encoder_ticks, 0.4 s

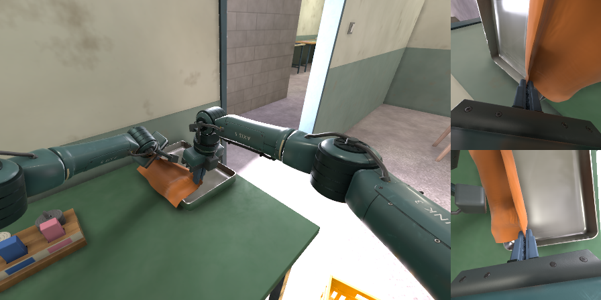R joints 86 2 -88 46 -90 74 6, 615 25 69, 13 23 -96, 63 -77 -10, 3. L joints 87 16 -106 47 -117 41 -79, 766 172 65, 72 3 -69, -54 65 -54, 3. Torso joints 322. Base. Head -6 31. Camera 119 -9 472, 85 -9 -52, -10 -99 0
3029,2069,1048,2577,1026,2891,2113,3,3043,2228,841,2579,721,2512,1149,3,322,0,0,2048,1982,2406

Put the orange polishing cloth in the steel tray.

3008,2093,1062,2536,1038,2868,2030,4,3017,2157,827,2502,635,2477,1268,5,322,0,0,2048,1983,2407
